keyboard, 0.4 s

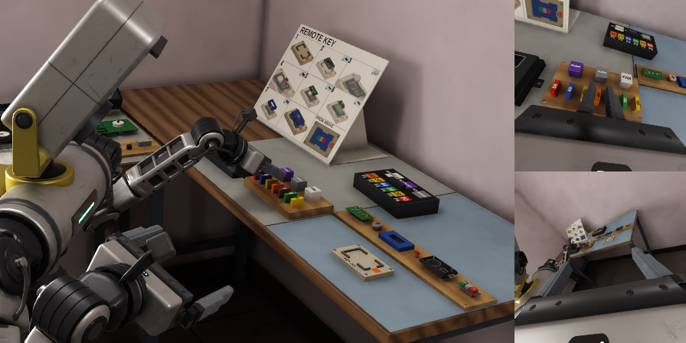R -51 504 928, 50 15 85, 77 37 -52, 110. L 94 723 1790, 74 53 42, 49 0 -87, 18. Base. Camera 792, 3 37 93, 100 -7 0

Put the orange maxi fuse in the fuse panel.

L> d5 f20 w2
